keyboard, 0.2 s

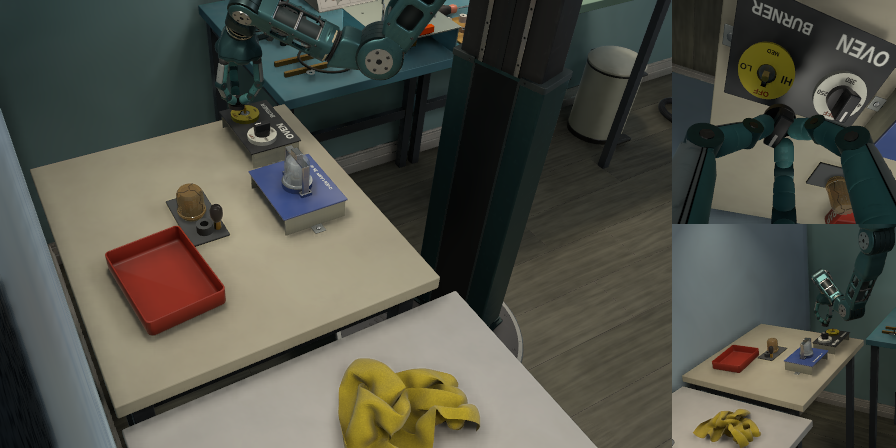R -185 777 1272, -8 99 -7, 32 -4 -95, 13, tips 0 -19 152, 11 6 151, -11 6 151. Base. Camera 896, 2 67 75, 100 -4 0

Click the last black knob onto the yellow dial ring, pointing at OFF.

> d8 f3 w25 i5 q7 l2 x13 thumb 0 -2 2 index -7 5 -2 middle 10 4 -5
